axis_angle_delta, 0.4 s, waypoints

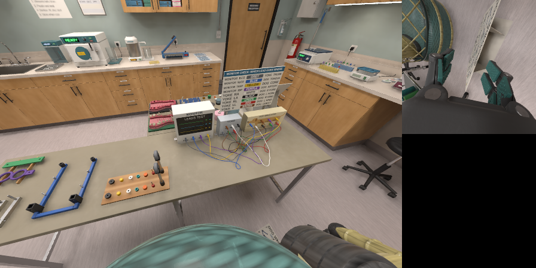R 95 -685 425, -3 51 -86, 5 -86 -51, 70. Base. Head -16 42. Camera 130 -30 1516, 72 -20 -67, -28 -96 0

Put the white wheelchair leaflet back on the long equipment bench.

position: 0.0 -0.1 -9.1; rotation: -1.00 -0.03 0.01 0.6
base: 0.0 0.0 0.0
head: 0.1 0.0
